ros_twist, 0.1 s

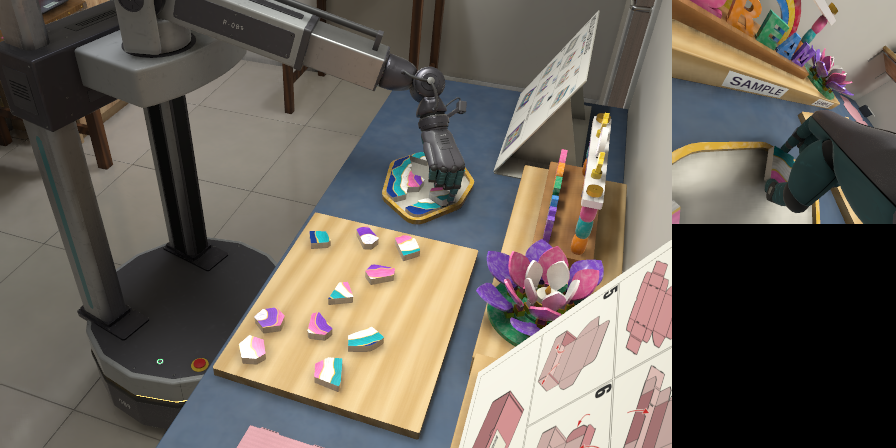R 698 162 837, -1 -9 -100, 82 -57 4, 20, tips 15 18 122, 15 73 123, 7 33 70, -8 28 65, -17 31 57. Base. Camera 1160 -957 1682, -44 65 -62, 83 56 0

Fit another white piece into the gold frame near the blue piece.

twist: {linear: {x: 0.004, y: -0.007, z: -0.021}, angular: {x: -0.11, y: -0.17, z: 0.00}}
gripper: {position: 0.005}
thumb: {thumb_x: 0.000, thumb_y: 0.000, thumb_z: 0.000}
index: {index_x: 0.000, index_y: 0.000, index_z: 0.000}
middle: {middle_x: 0.000, middle_y: 0.000, middle_z: 0.000}
ring: {ring_x: 0.000, ring_y: 0.000, ring_z: 0.000}
little: {little_x: 0.000, little_y: 0.000, little_z: 0.000}
cmd_vel: {linear: {x: 0.000, y: 0.000}, angular: {z: 0.00}}
